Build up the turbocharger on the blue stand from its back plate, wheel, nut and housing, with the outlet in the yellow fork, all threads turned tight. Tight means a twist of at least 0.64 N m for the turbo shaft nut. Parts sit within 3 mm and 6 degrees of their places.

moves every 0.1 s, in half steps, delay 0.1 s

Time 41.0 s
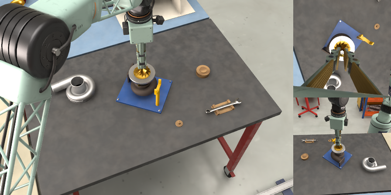C556 R487731453500600500504500400011e439603354

R500500500500582500500
R500500500500582500500
R500500500500582500500
R500500500500582500500
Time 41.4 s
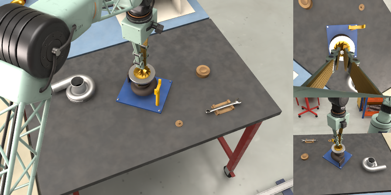C556 R487731453500600500445500416011e439603354

R500500500500582500500
R500500500500582500500
R500500500500582500500
R500500500500582500500
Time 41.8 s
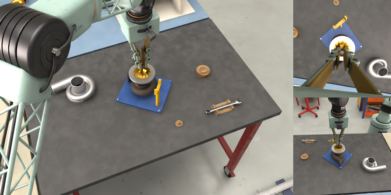C556 R487731453500600500407500464011e439603354

R500500500500582500500
R500500500500582500500
R500500500500582500500
R500500500500582500500
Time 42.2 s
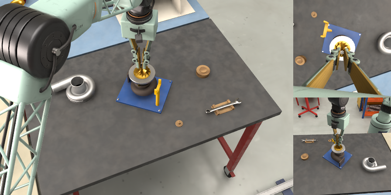C556 R487731453500600500403500524011e439603354

R500500500500582500500
R500500500500582500500
R500500500500582500500
R500500500500582500500
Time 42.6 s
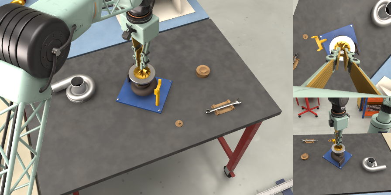C556 R487731453500600500441500581011e439603354

R500500500500582500500
R500500500500582500500
R500500500500582500500
R500500500500582500500
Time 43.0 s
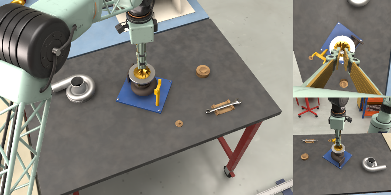C556 R487731453500600500491500600011e439603354

R500500500500582500500
R500500500500582500500
R500500500500582500500
R500500500500584500500
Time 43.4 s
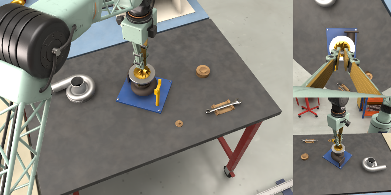C556 R487731453500600500551500586011e439603354

R500500500500582500500
R500500500500582500500
R500500500500582500500
R500500500500582500500
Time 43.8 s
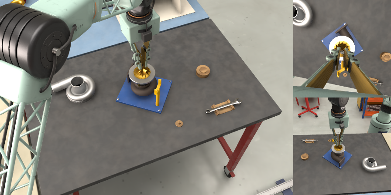C556 R487731453500600500594500533011e439603354

R500500500500576500500
R500500500500564500510
R500500500500544500508
R500500500500520500500
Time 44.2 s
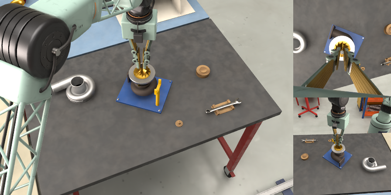C556 R487731453500600500599500485011e439603354

hold
hold
hold
hold
R500500500500466500500
